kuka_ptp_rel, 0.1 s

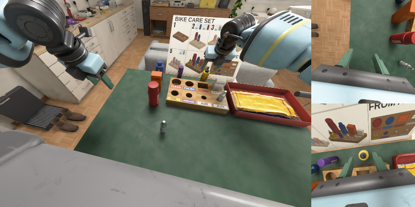R joints 126 18 -97 56 -94 72 -145, 730 -158 100, 37 3 -93, 7 -100 0, 54. L joints 140 64 -92 127 95 -89 55, 445 269 159, 26 -4 -97, -14 -99 0, 60. Torso joints 381. Base. Head 12 52. Camera 197 16 416, 60 13 -79, 21 -98 0

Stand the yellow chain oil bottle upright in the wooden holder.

R: PTP_REL {A1 -0.22, A2 -0.44, A3 0.05, A4 -1.00, A5 0.06, A6 -0.14, A7 -0.56}
